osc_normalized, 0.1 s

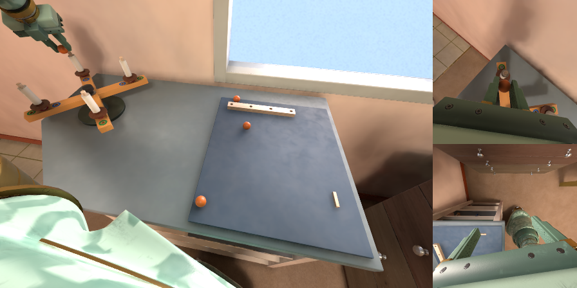R 390 -362 257, 0 0 -100, -84 -54 0, 110. L 429 767 192, 34 36 -87, 74 -67 1, 25. Base. Head 30 52. Camera 171 38 433, 53 31 -79, 50 -87 0

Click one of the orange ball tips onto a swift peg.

[0.000, 0.000, 0.000, 0.000, 0.000, 0.000, -1.00, 0.034, 0.037, -0.004, 0.000, 0.000, 0.000, 0.76, 0.000, 0.000, 0.000, 0.000, 0.000]
